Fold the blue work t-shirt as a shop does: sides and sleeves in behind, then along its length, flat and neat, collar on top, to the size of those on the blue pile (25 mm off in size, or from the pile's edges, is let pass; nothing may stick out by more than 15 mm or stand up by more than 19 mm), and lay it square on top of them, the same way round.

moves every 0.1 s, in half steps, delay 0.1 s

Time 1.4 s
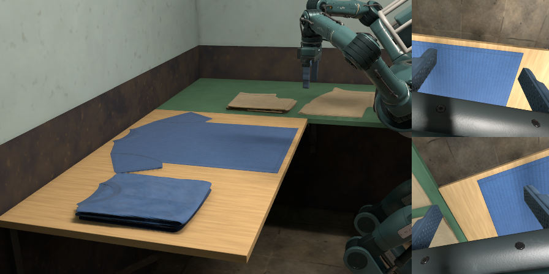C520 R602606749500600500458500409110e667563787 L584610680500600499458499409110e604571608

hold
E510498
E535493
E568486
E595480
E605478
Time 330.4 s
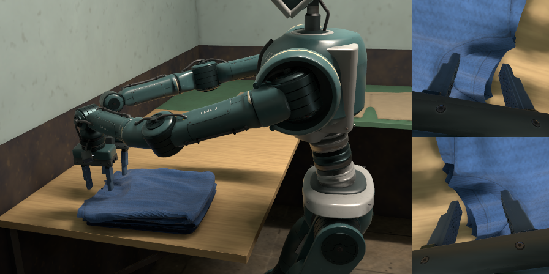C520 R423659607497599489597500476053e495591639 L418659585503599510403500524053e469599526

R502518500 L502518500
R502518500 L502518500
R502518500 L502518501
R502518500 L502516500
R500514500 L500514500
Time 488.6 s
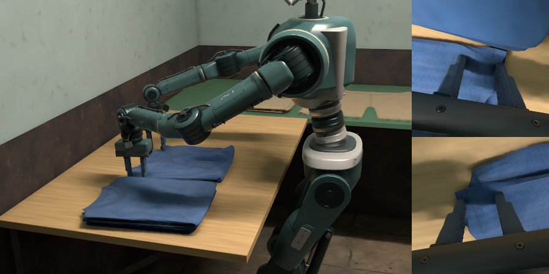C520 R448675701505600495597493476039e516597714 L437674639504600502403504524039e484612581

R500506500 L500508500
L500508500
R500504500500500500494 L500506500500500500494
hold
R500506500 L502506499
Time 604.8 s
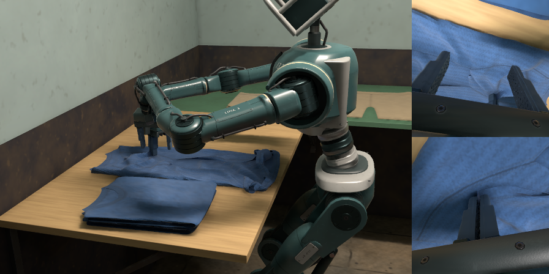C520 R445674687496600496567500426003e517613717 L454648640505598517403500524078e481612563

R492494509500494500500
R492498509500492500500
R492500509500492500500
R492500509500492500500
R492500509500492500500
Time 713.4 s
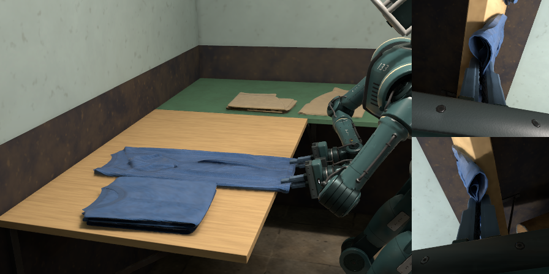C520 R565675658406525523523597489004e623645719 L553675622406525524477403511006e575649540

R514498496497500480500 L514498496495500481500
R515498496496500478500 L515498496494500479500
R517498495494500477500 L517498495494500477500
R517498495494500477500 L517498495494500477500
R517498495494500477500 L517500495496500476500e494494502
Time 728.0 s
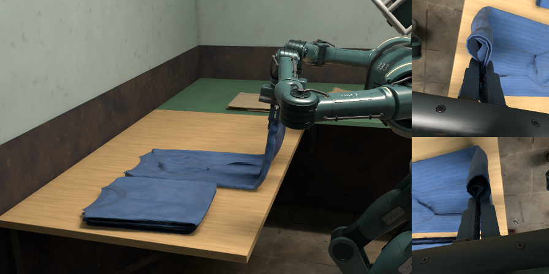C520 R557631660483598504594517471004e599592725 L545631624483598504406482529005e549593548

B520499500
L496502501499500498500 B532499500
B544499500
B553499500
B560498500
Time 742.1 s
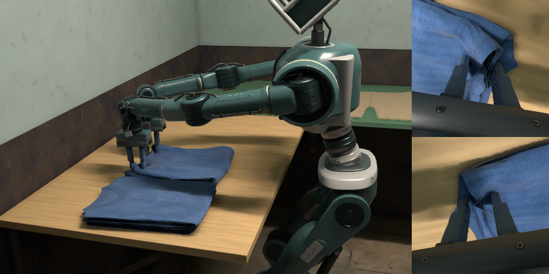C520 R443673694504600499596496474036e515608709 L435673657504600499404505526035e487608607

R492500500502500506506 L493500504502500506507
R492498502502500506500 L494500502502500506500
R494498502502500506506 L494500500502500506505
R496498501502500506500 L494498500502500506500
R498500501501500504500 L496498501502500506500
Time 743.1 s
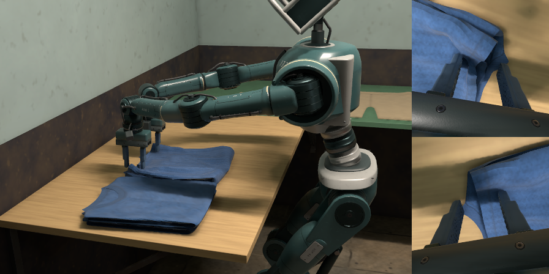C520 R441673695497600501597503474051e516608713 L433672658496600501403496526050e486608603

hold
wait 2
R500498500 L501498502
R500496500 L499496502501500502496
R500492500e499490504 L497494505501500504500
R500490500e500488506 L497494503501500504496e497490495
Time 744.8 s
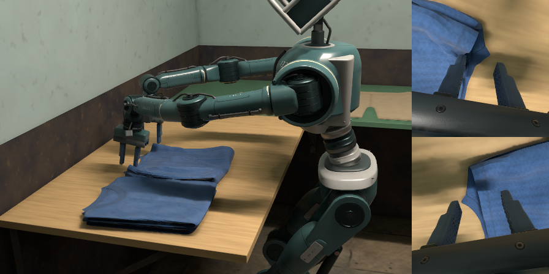C520 R442664695496600501597504474054e516604717 L427671660482598504405481526038e485607600

R509486502 L496478499
R511486503500500500503 L497476497500500500503
R511488503 L501474496499500498500
R511488503500500500503 L505474495499500496511
R513488503 L508478492498500494500
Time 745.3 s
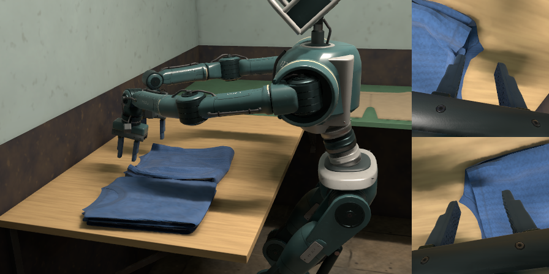C520 R445660696496600501597504474057e518602723 L426663659481598504405481526046e484604598

R513490503 L511480489498500492506
R513492503 L513482486498500492500
R514492505 L515484486498500494504
R515492502499500498503 L517488485498500494500
R513492503 L517490487
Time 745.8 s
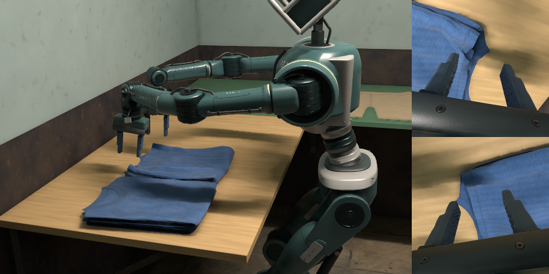C520 R449658697496600501597504474060e520602726 L429659656487599503404486526056e483602595

R511494503 L513492488499500496500
R509496504 L510494491501500496503
R507496502 L508496492
R504498501 L507498494499500498500
L503498497
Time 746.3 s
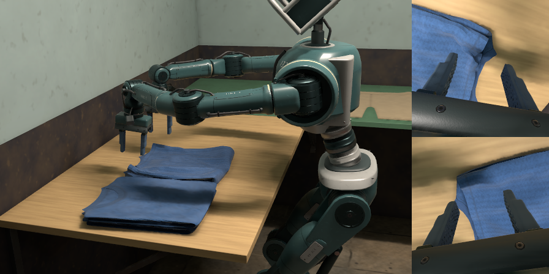C520 R451656697497600501597503474060e522601729 L433657653490599503404490526059e482602590

hold
R500500500 L500500500
hold
L500502500500500500497
hold
L500504500499500498495
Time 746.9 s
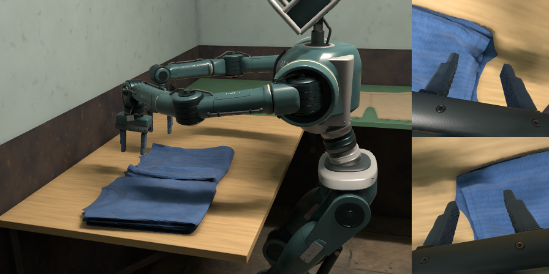C520 R451656697497600501597503474060e522601730 L433657653490599502404490526056e482602590

L502508499
L502510501499500498492
L502512501499500498500
L502512501499500496491
L502514501499500496500
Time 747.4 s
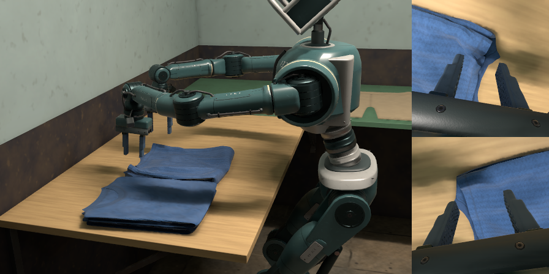C520 R451656697497600501597503474060e522601730 L433660653492600502404492526035e483603592

L501516502499500496490
L500518500499500496500
L502516499499500496493
L502516501499500496500
L502516501499498496497
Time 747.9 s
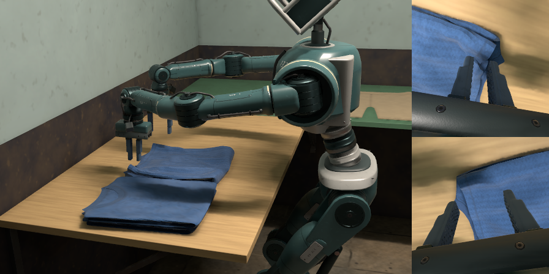C520 R451656697497600501597503474060e522601730 L434664653496600501404496526019e483605595

L501516502
L500516500499500498500
L500516500
L500516500499500498495
L502518499499500496500
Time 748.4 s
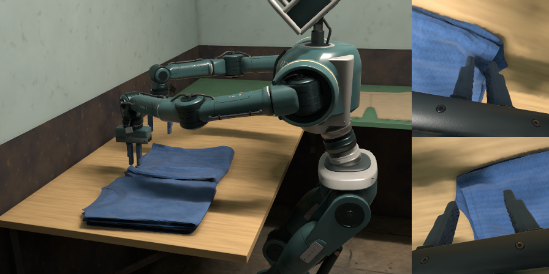C520 R451656697497600501597503474060e522601730 L434669654498600500403498525011e484607597

L502518499
L500516500
L498514499500500500497
L497514495499500498508
L497512490
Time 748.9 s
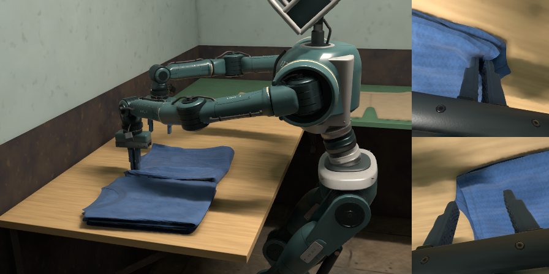C520 R451656697497600501597503474060e522601730 L434673653500600500403500526009e485609599

L497506488
L494502487
L495502489
L497502490e499494488
L498500492
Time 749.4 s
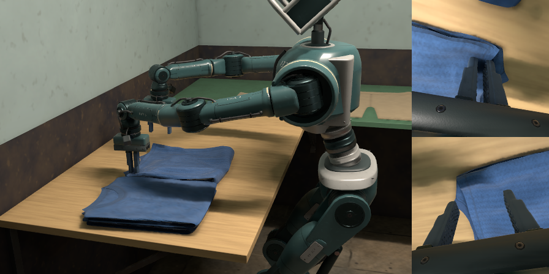C520 R451656697497600501597503474060e522601730 L433674650501600500403501526009e485610597

L498498492
L499502496
hold
hold
hold
hold
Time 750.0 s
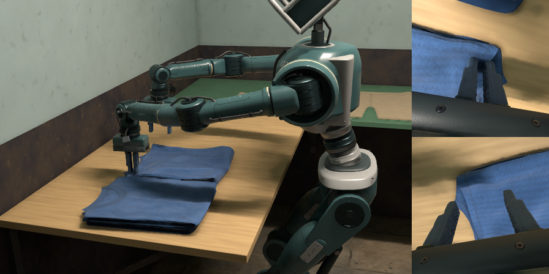C520 R451656697497600501597503474060e522601730 L432674649501600500403501526009e484609596

L500500500
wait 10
L500496500
L500490500500500500503
L500484500
L500480500501500502506
L500476500
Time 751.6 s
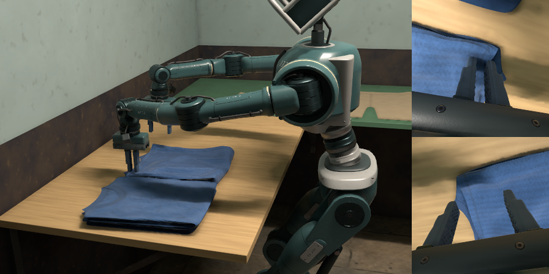C520 R451656697497600501597503474060e522601730 L432672649500600500403501525016e484608596

L501474502501502502513
L501474502
L501474502500500500516
L501474504501500502500
L502474506501500502515
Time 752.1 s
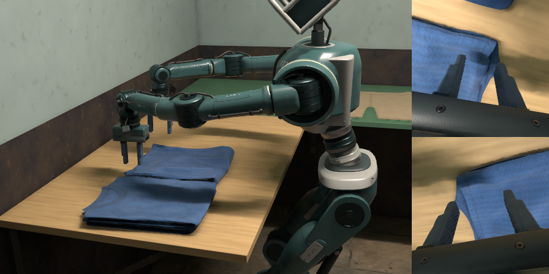C520 R451656697497600501597503474060e522601730 L433664650499600500403499526042e483604593

L503474505501500502500
L503476505501500502514
L503478505
L502478506501500502507
L502482506
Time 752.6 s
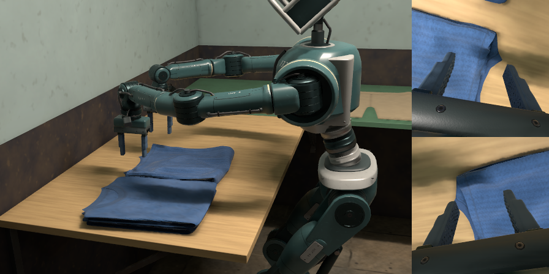C520 R451656697497600501597503474060e522601730 L433658651497600500404497526070e482602592

L501488504
hold
hold
hold
R503500497500504500500 L502500501500496500500
R508500492498508501500 L502500501500492500500
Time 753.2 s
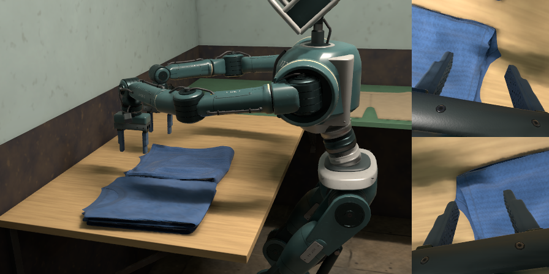C520 R451656697497600501596503474060e522601730 L433656652496600501403496526070e482601592

R513500486498512501500 L502500501501488502500
R516500483498516501500 L505500503501484502500
R519500478498520499500 L505500505501480502500
R522500475498524499500 L507500504501476502497e498494499
R525500470498526499500 L507500504501472502500
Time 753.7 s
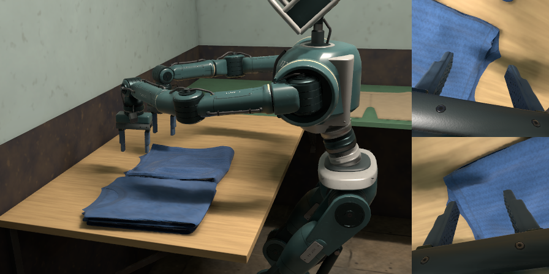C520 R456656693497600500592503460060e523602731 L435656653495600500401495512070e482601592

R528498465498530499500e503498505 L507498504501470502500
R530498465498532499500 L510498506501468502500
R530498465498532499500 L510500506501468502500
R530500465497530497500 L510500506501468502500
R530500465495530497500 L510500506501468502497
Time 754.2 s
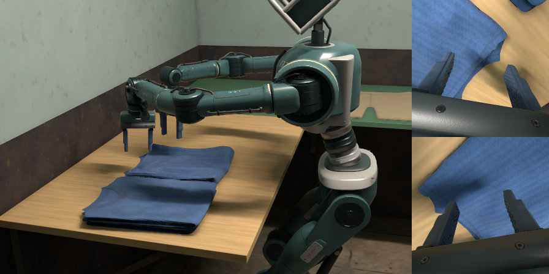C520 R464656683498600499575500434060e524603732 L437656654493600499402493480067e482601591

R530500465496532499500 L510500506501468502500
R530500467498532499497 L510500506501468502500
R530500465497532497500 L508498506501468502500
R530500465495532497500 L508500506501468502500
R530500465496532499500 L510500506501468502500
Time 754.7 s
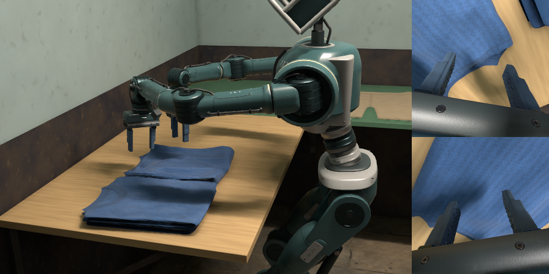C520 R472656673499600496552497415057e524605732 L440656656492600497413492451064e482602592

R530500465498530499500 L510500506501468502497
R530498465498530499500e497500495 L510498506501468502500
R530498465498532499500 L510498506501468502500e498494509
R530500465498532499500 L510498506501468502500
R530500465495532497500 L508498506501468502500
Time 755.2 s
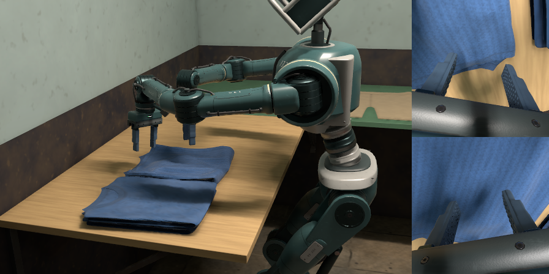C520 R480655664499600494525495403057e523607730 L442655657491599495432490427061e483601593

R530500465495532497500 L509502504501468502500
R530500465498532499500 L510500506501468502496
R530500465498530499500 L510500506501468502500
R528498465498530499500 L510498506501470502500
R525498470498528499500 L509498504501472502500
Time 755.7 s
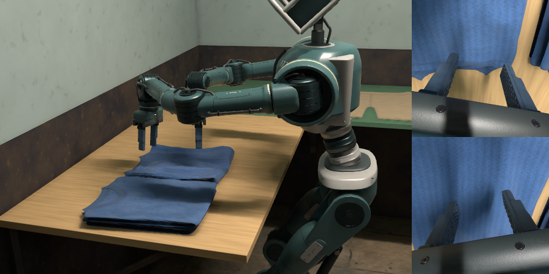C520 R488655655498600492499492400057e522609728 L445655658491599493454490412057e483602594

R524500473498526499500 L507500504501474502500
R520500476498522499500 L505500505500478500500
R515500479498516499500 L505500503500482500500
R510500485498512499500 L504500501500486500500
R509500489498510501500 L502500501501490502500
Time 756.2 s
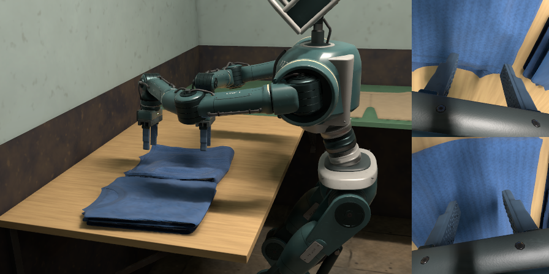C520 R493655649498600490478490403057e521611724 L447655659492599491475490404057e483603596

hold
hold
hold
B499499500
R500500500 B499494500
B500487500
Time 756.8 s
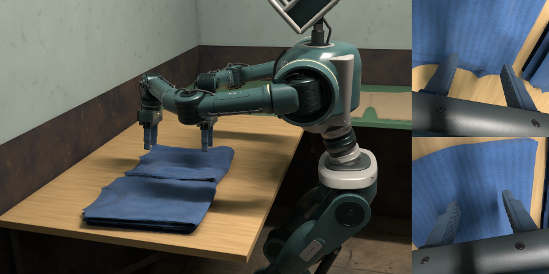C520 R494655648497599490476490404057e522611725 L447655660492599492477490403057e484603597

B501481500
B500476500
B500471500
B500468500
B500466500
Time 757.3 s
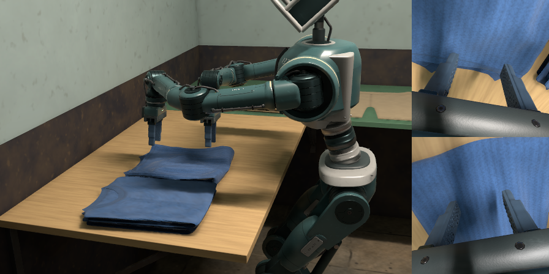C520 R498655662497599490476490404057e525611738 L451655673492599492477490403057e487603610

B500465500
B500465500
B500467500
B500471500
B500475500
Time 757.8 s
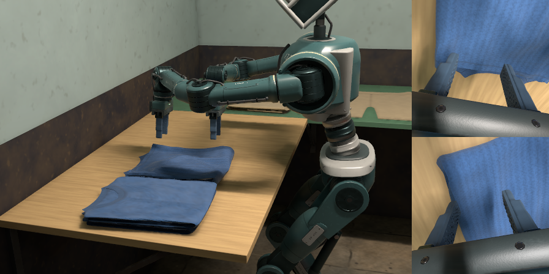C520 R503655679497599490476490404057e530611756 L455655691492599491477490403057e492603627

B500481500
B500486500
B500493500
hold
hold
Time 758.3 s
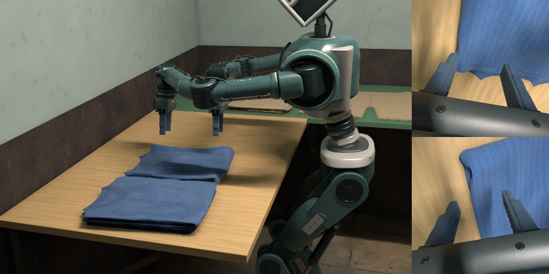C520 R504655686497599490476490404057e531611762 L457655697492599491477490403057e494603633

R500504500 L500504500 B500500500
R499510502 L501510504
R497518503 L500518506
R496524501500500500497 L500522506499500498497
R497526503 L500526506
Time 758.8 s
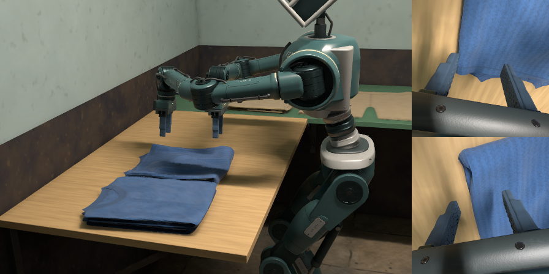C520 R504658686497599490476490404057e532612762 L457658698492599491477490403057e494604634

R497528503498500501500 L500526506498500499500
R495528503 L500528506
R495528503 L498528509
R495528503 L498528509499500498500
R495528503500500500497 L500526508499500498497
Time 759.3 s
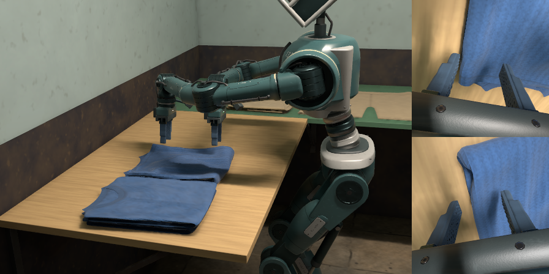C520 R503665686497599489476489404054e533616763 L457665700493599490476489403054e495607638

R497528503 L500526508499500498500
R497528503498500499500 L500526506
R495528503 L500526506498500499500
R495524503 L500524506
R498518501 L500518506
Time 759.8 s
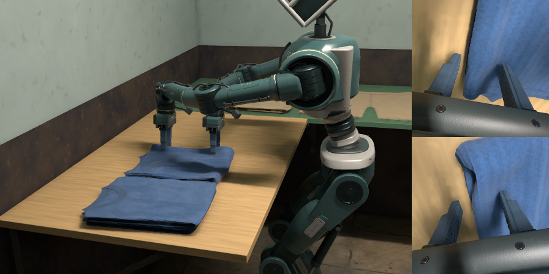C520 R501673687497599488476488404051e535620763 L457672702495599489476488404051e497610642

R500512500 L499514502
R500508500
hold
hold
hold
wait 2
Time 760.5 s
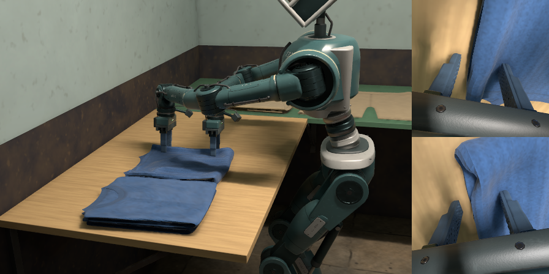C520 R501675687497599488476488404051e535621763 L457674702495599489476488404051e498611644

hold
L500502500
R498502501 L500504500
R498504501 L500506500
R500504500 L500508500
L500508500
R500502500 L500506500
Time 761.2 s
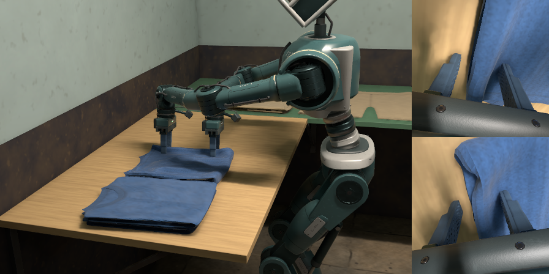C520 R501676687497599488476488404051e535622763 L457676702495599489476488404051e499612645

R500504500 L500506500
L500508500
R500504500 L500508500
L500508500
R500504500
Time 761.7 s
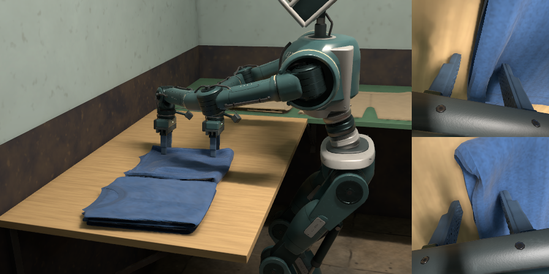C520 R501676687497599488476488404051e536622763 L457676702495599489476488404051e499612645

R500504500
hold
R500504500
hold
R500504500 L500506500
hold
R500504500
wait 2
R500506500498500501500 L500506500499500498500
R500506500496498501500 L500508500498500499500
R500506500496498501500 L500508500496500499500
R500506500496500501500 L500508500494500500500
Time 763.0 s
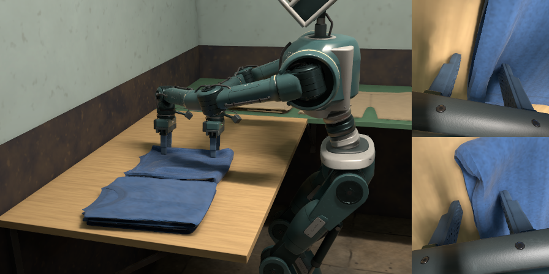C520 R501677687496599486477485404051e537622764 L457676703495599487476486404051e500612647

hold
hold
hold
hold
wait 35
R500508500501500498500 L500512500502500499500
